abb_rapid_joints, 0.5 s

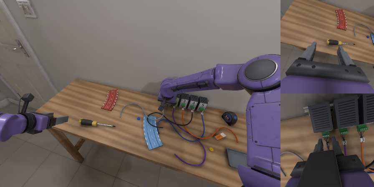R joints 128 31 23 94 -66 -51 95, 599 -320 853, 31 -21 -93, -55 -83 0, 32. L joints 93 77 87 119 63 54 4, 560 251 963, 62 -34 -70, -48 -88 0, 70. Torso joints 693. Base. Camera 130 -22 1416, 72 -20 -67, -27 -96 0
T_ROB_R: MoveAbsJ [128.3,30.8,22.7,94.2,-66.4,-50.7,95.5], vmax, fine, tool0;
T_ROB_R: g_MoveTo 31.9;
T_ROB_L: MoveAbsJ [93.0,77.5,87.0,119.3,63.3,53.7,4.3], vmax, fine, tool0;
T_ROB_L: g_MoveTo 70.3;
Set_torso [693.3];
Set_base [0.0,0.0,0.0];

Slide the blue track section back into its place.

T_ROB_R: MoveAbsJ [135.7,32.0,22.9,100.5,-64.0,-55.2,97.7], vmax, fine, tool0;
T_ROB_R: g_MoveTo 39.9;
T_ROB_L: MoveAbsJ [93.1,77.3,87.1,119.2,63.4,53.8,4.3], vmax, fine, tool0;
Set_base [-0.1,0.0,0.0];
